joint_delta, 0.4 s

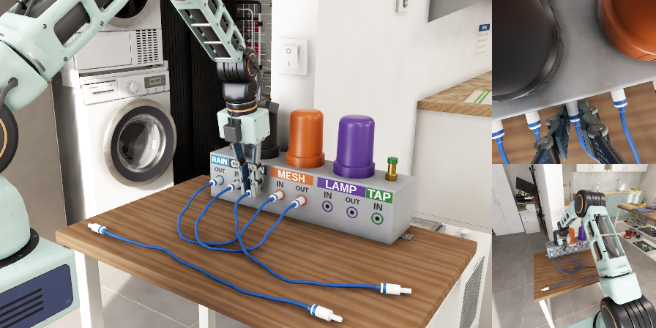R joints 4 47 10 83 -11 41 11, 652 28 823, 17 0 -98, -1 -100 -1, 15. Torso joints 299. Base. Camera -241 -600 1209, 78 56 -29, 58 -81 0

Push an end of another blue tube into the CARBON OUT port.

R501496499505499476501486 B500500500
